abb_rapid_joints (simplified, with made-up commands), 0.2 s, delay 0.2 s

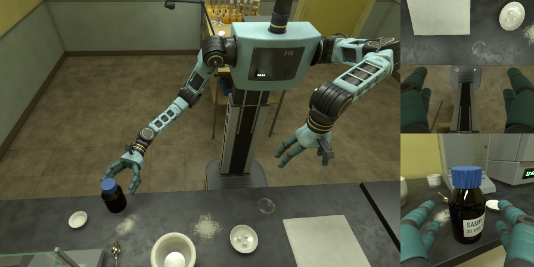R joints -18 16 40 94 87 -17 26, 454 -604 76, 92 -37 -13, -37 -93 0, 92, tips 19 -55 132, 19 53 133, -19 53 133, -19 -52 133. L joints 115 3 -109 64 -60 87 -34, 515 -16 264, 0 0 -100, 0 -100 0, 112, tips 19 66 131, 19 -66 131, -19 -66 131, -19 66 131. Torso joints 792. Camera 943 -362 826, -70 6 -72, 7 100 2
T_ROB_R: MoveAbsJ [-17.9,16.3,40.3,94.5,86.6,-16.8,26.2], v10, fine, tool0;
T_ROB_R: g_MoveTo 91.6;
T_ROB_R: Set_thumb [18.6,-55.0,132.2];
T_ROB_R: Set_index [18.6,52.8,133.2];
T_ROB_R: Set_middle [-18.6,52.8,133.2];
T_ROB_R: Set_ring [-18.6,-52.4,133.2];
T_ROB_L: MoveAbsJ [115.0,3.1,-108.6,64.2,-60.3,86.7,-33.9], v10, fine, tool0;
T_ROB_L: g_MoveTo 111.7;
T_ROB_L: Set_thumb [18.5,66.1,131.0];
T_ROB_L: Set_index [18.6,-66.2,131.0];
T_ROB_L: Set_middle [-18.6,-66.2,131.0];
T_ROB_L: Set_ring [-18.6,66.2,131.0];
Set_torso [792.1];

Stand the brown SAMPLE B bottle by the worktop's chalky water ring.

T_ROB_R: MoveAbsJ [-6.3,15.3,41.4,81.9,97.9,-20.1,6.7], v300, fine, tool0;
T_ROB_R: g_MoveTo 85.8;
T_ROB_R: Set_thumb [18.6,-50.1,131.1];
T_ROB_R: Set_index [18.6,50.1,131.2];
T_ROB_R: Set_middle [-18.6,50.1,131.2];
T_ROB_R: Set_ring [-18.6,-51.0,131.4];
T_ROB_L: MoveAbsJ [115.0,3.2,-108.5,64.3,-60.3,86.8,-33.8], v10, fine, tool0;
